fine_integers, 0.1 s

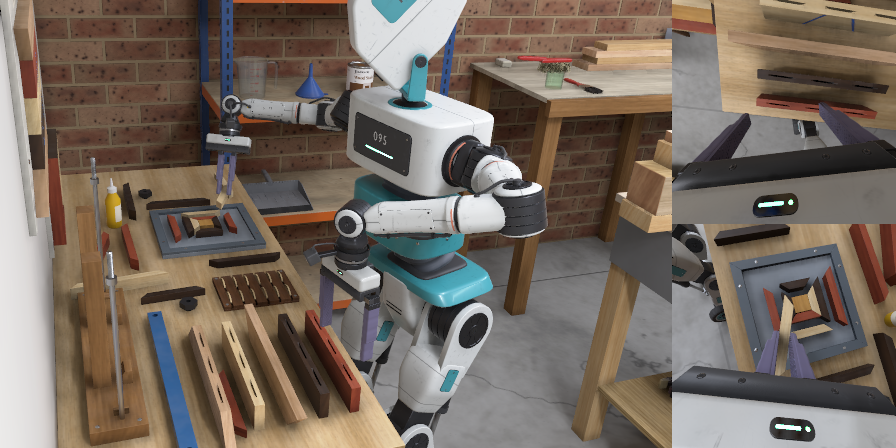R 220 -628 95, 28 33 -90, 79 -61 3, 19. L 400 250 138, 0 0 -100, 0 -100 0, 128. Base. Camera 1167 1235 957, -54 -73 -42, -82 57 6
22048,-62819,9497,-26067,-12877,-6102,1857,39974,24974,13798,-31415,-24,-8,12800,0,0,0

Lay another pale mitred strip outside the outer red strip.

21627,-57766,9014,-23627,-15823,-5468,49,39981,24975,13804,-31420,-24,-11,12800,0,6,1
